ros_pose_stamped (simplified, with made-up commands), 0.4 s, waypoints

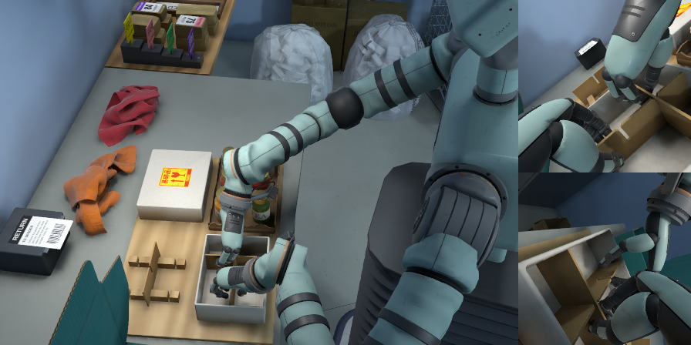R 446 194 56, 29 13 -95, -33 94 3, 0, tips 13 32 104, 18 44 106, 3 44 105. L 400 259 53, 7 -17 -98, -97 -25 -3, 15, tips 12 -25 105, 18 -53 105, 4 -53 106. Base. Camera 128 831 1037, 25 -65 -72, -94 -35 -1
right_pose: {position: {x: 0.4465, y: 0.1941, z: 0.0557}, orientation: {x: -0.164, y: 0.973, z: 0.039, w: 0.156}}
right_gripper: {position: 0.0000}
right_thumb: {thumb_x: 0.0126, thumb_y: 0.0319, thumb_z: 0.1043}
right_index: {index_x: 0.0177, index_y: 0.0439, index_z: 0.1055}
right_middle: {middle_x: 0.0030, middle_y: 0.0438, middle_z: 0.1054}
left_pose: {position: {x: 0.4001, y: 0.2586, z: 0.0532}, orientation: {x: 0.786, y: -0.611, z: 0.082, w: 0.045}}
left_gripper: {position: 0.0152}
left_thumb: {thumb_x: 0.0122, thumb_y: -0.0253, thumb_z: 0.1046}
left_index: {index_x: 0.0182, index_y: -0.0530, index_z: 0.1052}
left_middle: {middle_x: 0.0036, middle_y: -0.0532, middle_z: 0.1056}
base: {forward: 0.0000, left: 0.0000, turn_left: 0.000}

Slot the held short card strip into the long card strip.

right_gripper: {position: 0.0054}
right_thumb: {thumb_x: 0.0125, thumb_y: 0.0293, thumb_z: 0.1045}
right_index: {index_x: 0.0175, index_y: 0.0477, index_z: 0.1056}
right_middle: {middle_x: 0.0030, middle_y: 0.0476, middle_z: 0.1056}
left_pose: {position: {x: 0.4001, y: 0.2582, z: 0.0532}, orientation: {x: 0.786, y: -0.611, z: 0.082, w: 0.044}}
left_gripper: {position: 0.0154}
left_thumb: {thumb_x: 0.0124, thumb_y: -0.0251, thumb_z: 0.1047}
left_index: {index_x: 0.0182, index_y: -0.0531, index_z: 0.1052}
left_middle: {middle_x: 0.0036, middle_y: -0.0533, middle_z: 0.1056}
base: {forward: -0.0001, left: 0.0003, turn_left: -0.001}
